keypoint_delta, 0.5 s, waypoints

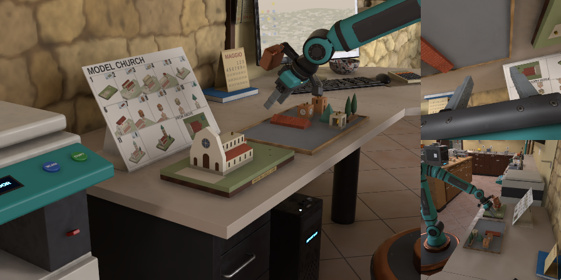R 190 414 1644, -50 79 36, -58 0 -81, 68. Camera 535, 0 31 95, 100 1 0

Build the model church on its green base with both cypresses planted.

R575558633509506496509507496
